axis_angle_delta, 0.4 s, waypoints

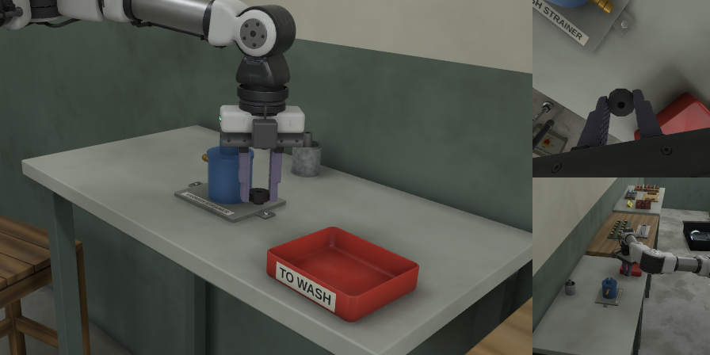R 734 30 933, -1 0 -100, 97 -25 0, 29. Camera 435 -712 1241, 36 87 -34, 93 -37 4

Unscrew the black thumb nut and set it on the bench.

position: -0.1 -0.5 -4.8; rotation: -0.01 0.00 -1.00 11.5; gripper: 0.0
